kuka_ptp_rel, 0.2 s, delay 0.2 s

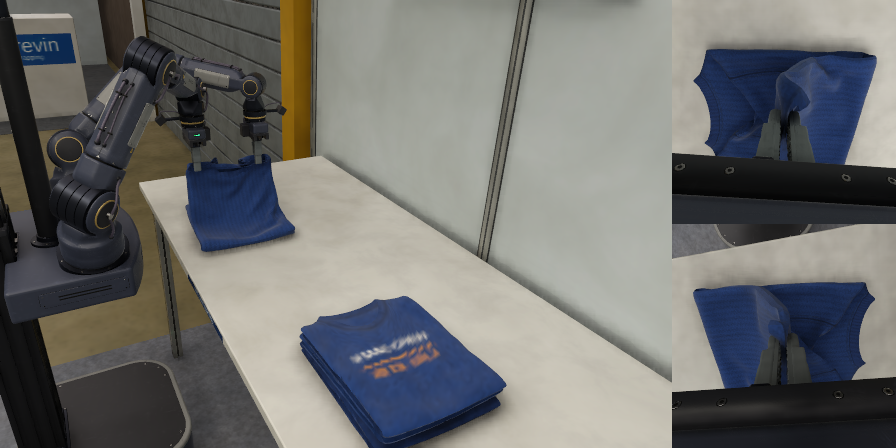R joints -38 43 13 87 -25 71 65, 383 93 195, 0 -5 -100, 6 100 -5, 6. L joints -4 48 26 67 -36 79 -150, 568 81 195, 0 -5 -100, -6 -100 5, 7. Torso joints 502. Base. Camera 31 -1378 733, 44 78 -44, 88 -48 3

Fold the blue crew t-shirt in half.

R: PTP_REL {A1 -1.22, A2 4.22, A3 -0.80, A4 -2.35, A5 -0.58, A6 -0.72, A7 0.96}
R: GRIP(3.1)
L: PTP_REL {A1 2.93, A2 0.90, A3 -0.14, A4 1.54, A5 0.00, A6 -3.17, A7 -1.78}
L: GRIP(3.9)
